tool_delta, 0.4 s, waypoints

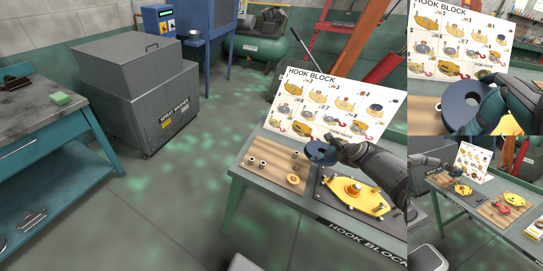R 427 478 405, -28 86 43, 84 0 54, 81, tips 14 -20 98, 17 99 98, 3 98 100. Base. Camera 571, 0 70 72, 100 0 0

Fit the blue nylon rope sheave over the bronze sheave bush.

R408513442505500491500t499517506i500483506m502489503 B500500500
